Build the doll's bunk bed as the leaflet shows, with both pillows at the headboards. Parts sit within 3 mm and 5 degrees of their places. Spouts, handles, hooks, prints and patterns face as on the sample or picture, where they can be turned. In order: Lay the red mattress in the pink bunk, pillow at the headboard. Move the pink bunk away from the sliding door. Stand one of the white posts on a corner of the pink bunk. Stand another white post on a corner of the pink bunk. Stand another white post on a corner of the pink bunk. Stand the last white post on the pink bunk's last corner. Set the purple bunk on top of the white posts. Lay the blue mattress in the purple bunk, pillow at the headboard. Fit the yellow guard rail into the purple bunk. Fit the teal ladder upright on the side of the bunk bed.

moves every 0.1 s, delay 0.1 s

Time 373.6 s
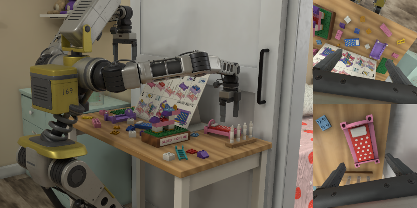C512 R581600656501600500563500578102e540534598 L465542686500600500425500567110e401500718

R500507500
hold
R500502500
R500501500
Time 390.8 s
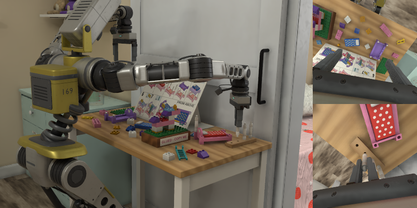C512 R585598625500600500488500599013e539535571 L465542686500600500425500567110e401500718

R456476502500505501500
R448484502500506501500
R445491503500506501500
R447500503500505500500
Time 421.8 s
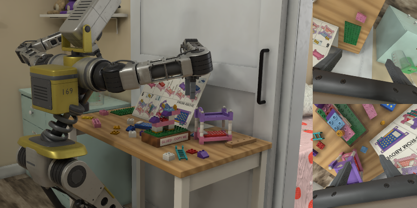C512 R536576659500600500483500599072e540531585 L420556754529590533425500567110e340535720

R465500538501518500500
R457500526501519500500e494492529
R452500516501520500500e493489522
R450500510501519500500
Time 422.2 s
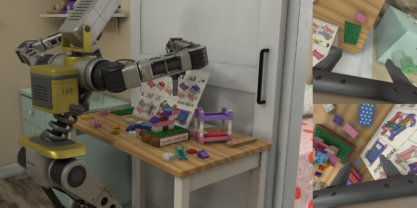C512 R520576673501600500510500599072e538528602 L420556754529590533425500567110e340535720

R449500510500519501500
R450502517500518501500
R453508522500517500500
R465525520500511500500
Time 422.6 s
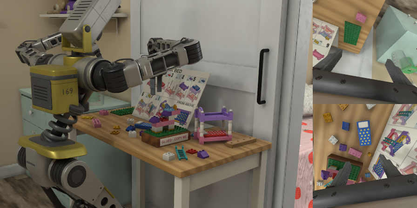C512 R498577678500600500537500593072e534524613 L420556754529590533425500567110e340535720

R479542515
R489552509501501501500e498521515
R494553505
R497548502
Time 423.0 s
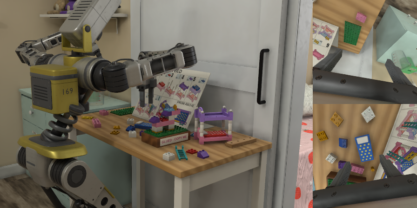C512 R489595684500600500543500590072e530529624 L421556754529590533425500567110e340535720

R499541500
R500528500
R500517500
R500508500
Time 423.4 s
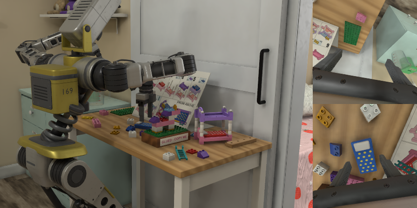C512 R489610684500600500543500590072e530538627 L420556754529590533425500567110e340535720

hold
hold
hold
R501503500
R501508500
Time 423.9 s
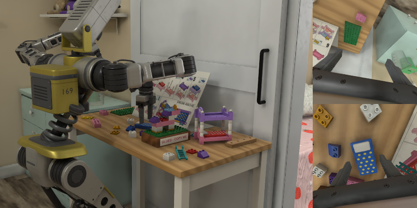C512 R489611684500600501543500590072e530539627 L420556754529590533425500567110e340535720

R501512500499501500500
R501513500
R501509500
R500505499
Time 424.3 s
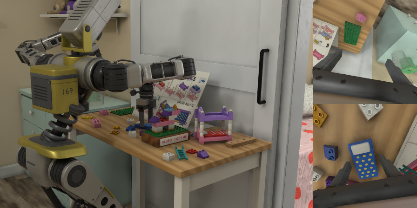C512 R489616684500600500544500590072e529541628 L420556754529590533425500567110e340535720

R500502500
hold
hold
R500500500500500500460
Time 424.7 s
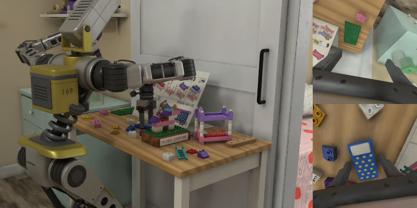C512 R489617684500600500544500590072e529542628 L420556754529590533425500567110e340535720

R500500500500500500460
R500500500500500500460
R500500500500500500490
R500500500500500500490
R500500500500500500490
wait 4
R500492500
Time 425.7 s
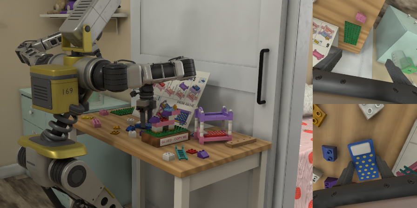C512 R489617684500600500544500590054e529542628 L420556754529590533425500567110e340535720

R500482499500499500500
R501468499500497500500
R503458498500495500500
R508451495500493500500
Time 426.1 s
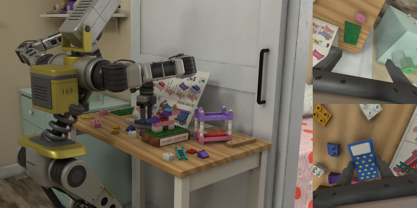C512 R490610684500600500542500591054e530538626 L420556754529590533425500567110e340535720

R514449491500491500500e505473481
R521451486500490500500
R527456482499490500500
R533463478499489500500
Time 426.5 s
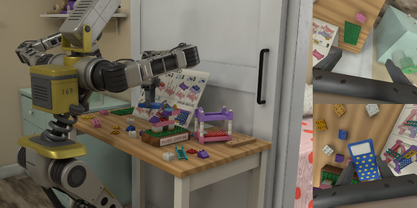C512 R495588680500600501530499595054e532528618 L420556754529590533425500567110e340535720

R538469475500489500500
R542476473500489500500
R544483471499489500500
R546488471500489499500e506502462
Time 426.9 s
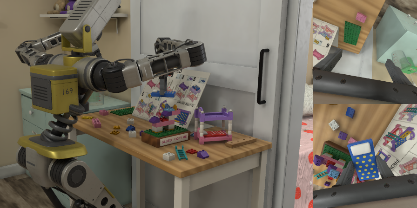C512 R511575670500600500515500599054e537525603 L420556754529590533425500567110e340535720

R547492470500489499500e504503462
R547495469500489500500
R547496470499489500500
R547497470499489499500
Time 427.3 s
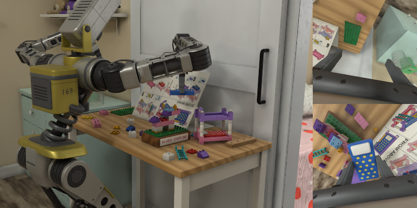C512 R531571657500600501498499600054e539527586 L420556754529590533425500567110e340535720

R546499470500489499500
R545502470500490500500
R543506472500492500500
R533512479500494499500
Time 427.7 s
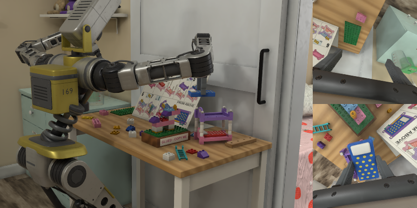C512 R551570645500600500483499599054e539531575 L420556754529590533425500567110e340535720

R522517486500495499500
R510517494e499503494
R503512499
R500505501
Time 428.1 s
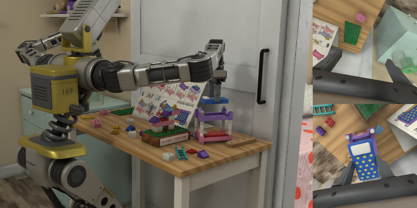C512 R562577638500600500476500597054e539534571 L420556754529590533425500567110e340535720

R500502500
hold
hold
R498502500499500500500
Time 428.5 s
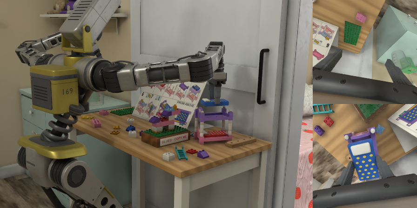C512 R562578638500600500476500597054e539534571 L420556754529590533425500567110e340535720

R498506500
R498513501
R499517500500500501500
R499519500
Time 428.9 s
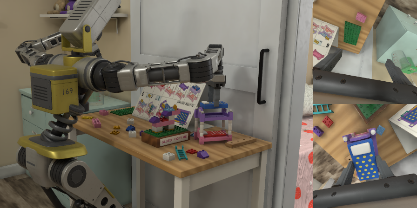C512 R561582639500600500476501597054e539535571 L420556754529590533425500567110e340535720

R499519500
R500516500
R500512500
R500508500
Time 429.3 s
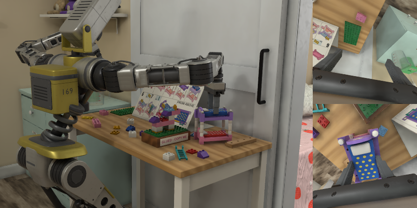C512 R561590638500600499476500597054e539538570 L420556754529590533425500567110e340535720

R500506500
hold
hold
R500501500500500500511 L499507495496497501462
